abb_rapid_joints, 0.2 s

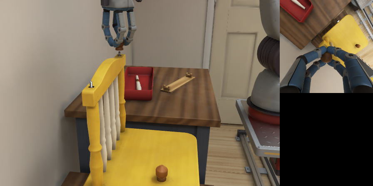R joints -10 14 99 0 68 -129, 805 88 1027, 0 0 -100, -76 66 1, 0, tips 19 -6 145, 18 8 146, -18 8 145, -18 -8 145. Torso joints 303. Base. Camera 619 913 1191, 14 -92 -36, -99 -15 0
MoveAbsJ [-10.0,13.6,99.0,0.3,67.6,-129.1], vmax, fine, tool0;
g_MoveTo 0.0;
Set_thumb [19.3,-6.4,145.3];
Set_index [18.4,8.5,145.5];
Set_middle [-18.4,8.4,145.3];
Set_ring [-18.4,-7.8,145.2];
Set_torso [302.9];
Set_base [0.0,0.0,0.0];

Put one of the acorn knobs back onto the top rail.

MoveAbsJ [-10.1,13.6,99.9,0.3,66.2,-126.5], vmax, fine, tool0;
Set_thumb [17.9,-0.3,142.1];
Set_index [18.4,-2.0,141.1];
Set_middle [-18.4,-1.2,141.3];
Set_ring [-18.4,1.8,140.3];
Set_base [0.0,0.2,0.0];
